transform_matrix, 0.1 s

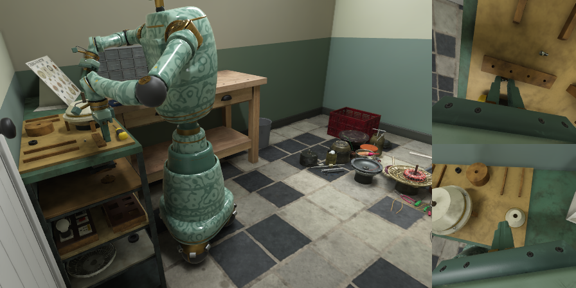R 431 -301 988, 52 24 -82, 42 -91 0, 0. L 414 177 846, 0 0 -100, 12 -99 0, 16. Base. Camera 487 1223 1237, -42 -80 -42, -87 49 -5
right matrix: 0.742 0.421 0.521 0.431 0.348 -0.907 0.238 -0.301 0.573 0.005 -0.820 0.988; gripper: 0.000
left matrix: 0.992 0.123 -0.003 0.414 0.123 -0.992 -0.003 0.177 -0.004 0.002 -1.000 0.846; gripper: 0.016
base: 0.000 0.000 0.000

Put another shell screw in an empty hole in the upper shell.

left matrix: 0.991 0.131 -0.003 0.415 0.131 -0.991 -0.003 0.177 -0.004 0.003 -1.000 0.852; gripper: 0.013
